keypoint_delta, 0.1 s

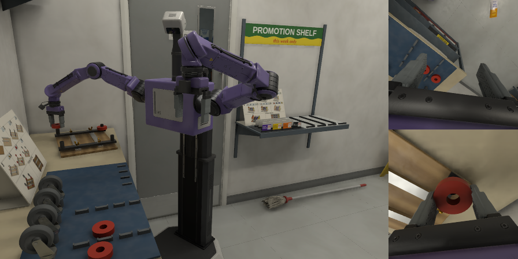R -852 452 1637, 0 100 1, -96 0 26, 62. L -5 193 838, 0 100 0, 79 0 -61, 94. Base. Camera 550, 0 27 96, 100 -2 0

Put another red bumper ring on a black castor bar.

R499511498490501501509500496 L501500501499500499499499499
